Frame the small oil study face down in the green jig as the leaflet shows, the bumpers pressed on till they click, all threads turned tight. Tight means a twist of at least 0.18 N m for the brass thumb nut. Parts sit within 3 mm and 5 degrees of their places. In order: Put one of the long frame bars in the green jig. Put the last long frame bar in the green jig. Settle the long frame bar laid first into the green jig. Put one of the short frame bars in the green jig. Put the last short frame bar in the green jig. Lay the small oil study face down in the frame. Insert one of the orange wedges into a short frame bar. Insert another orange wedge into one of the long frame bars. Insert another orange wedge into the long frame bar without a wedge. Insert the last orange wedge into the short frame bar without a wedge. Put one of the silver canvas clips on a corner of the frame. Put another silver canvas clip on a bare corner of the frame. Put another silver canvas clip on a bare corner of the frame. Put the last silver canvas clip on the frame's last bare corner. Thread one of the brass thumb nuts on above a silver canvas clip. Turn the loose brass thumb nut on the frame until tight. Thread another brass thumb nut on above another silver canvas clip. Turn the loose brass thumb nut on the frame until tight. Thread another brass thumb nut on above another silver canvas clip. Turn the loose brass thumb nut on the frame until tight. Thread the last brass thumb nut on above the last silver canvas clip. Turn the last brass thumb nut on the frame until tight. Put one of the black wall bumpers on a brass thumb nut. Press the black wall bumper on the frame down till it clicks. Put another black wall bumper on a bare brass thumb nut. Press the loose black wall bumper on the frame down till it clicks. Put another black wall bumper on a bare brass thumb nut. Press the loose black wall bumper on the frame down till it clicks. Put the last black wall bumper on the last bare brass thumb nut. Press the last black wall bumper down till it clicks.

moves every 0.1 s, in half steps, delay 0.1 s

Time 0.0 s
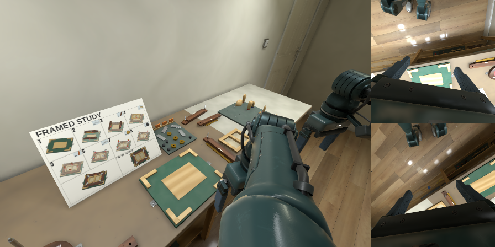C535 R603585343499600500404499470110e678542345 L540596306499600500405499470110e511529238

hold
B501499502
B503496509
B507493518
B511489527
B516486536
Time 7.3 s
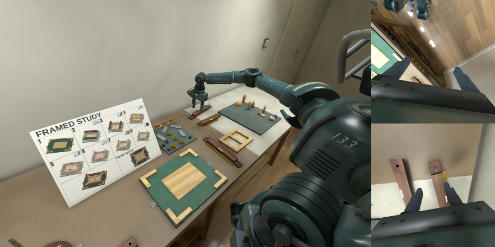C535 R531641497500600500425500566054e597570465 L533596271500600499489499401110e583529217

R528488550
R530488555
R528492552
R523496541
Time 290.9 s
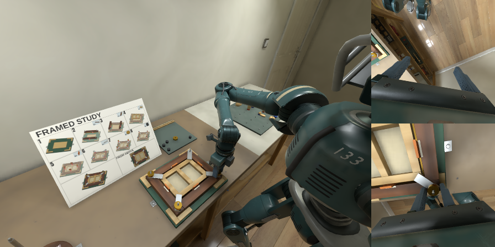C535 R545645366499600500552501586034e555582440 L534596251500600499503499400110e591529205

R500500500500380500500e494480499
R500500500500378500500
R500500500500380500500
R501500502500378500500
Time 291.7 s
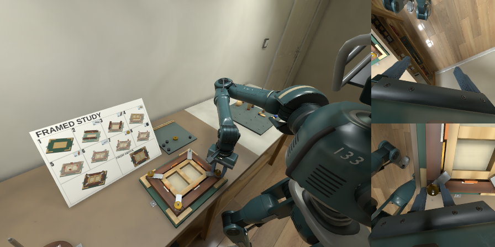C535 R545645366500600500411500546034e554577440 L534596251500600499503499400110e591529205

R500500500500378500500e496486498
R500500500500378500500
R500500500500380500500
R500500500500380500500e495480497
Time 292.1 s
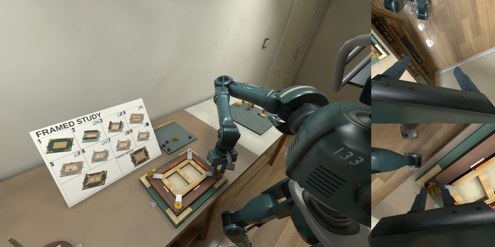C535 R545645366499600500408499461034e553574439 L534596251500600499503499400110e591529205

R500500500500380500500
R500498500500380500500
R500500500500380500500
R500500500500376500500
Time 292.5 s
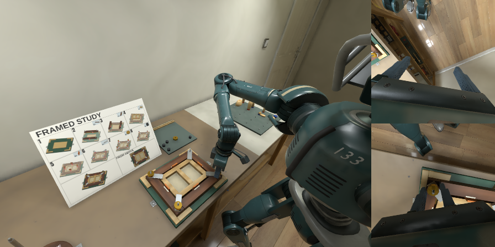C535 R545645366499600500469499405034e552571439 L534596251500600499503499400110e591528205

R500500500500378500500e495486497
R500500500500378500500
R500500500500386500500
R500500500500426500500
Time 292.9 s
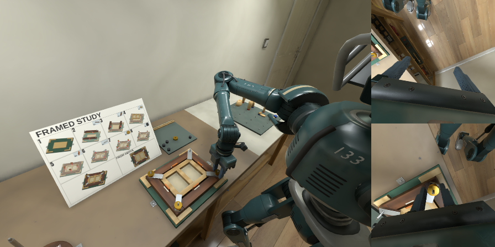C535 R545645366499600499561500421034e551568438 L534596251500600499503499400110e591528205

hold
R500500500500496500500
hold
R500500500500508500481
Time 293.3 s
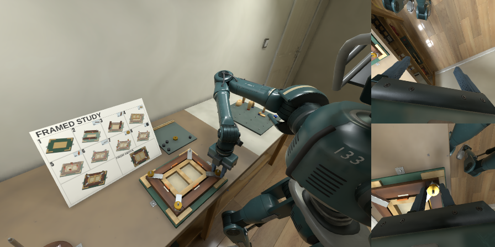C535 R545645366499600499571500429034e551568438 L534596251500600499503499400110e591528205

R500500500500548500500e500500500
R500500500500592500500
R500500500502618499500
R500500500500622500500e504514505
